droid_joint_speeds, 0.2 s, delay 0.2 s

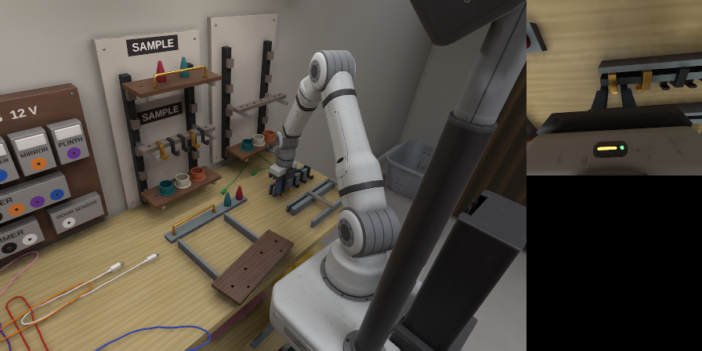R joints 24 41 110 0 29 -29, 520 -204 38, 0 0 -100, 8 -100 0, 22. Torso joints 537. Base. Camera -169 586 793, 59 -59 -55, -67 -74 8

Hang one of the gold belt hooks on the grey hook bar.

[0.00, 0.00, 0.00, 0.00, 0.00, 0.00, 1.00, 0.000, 0.000, 0.000, 0.00]
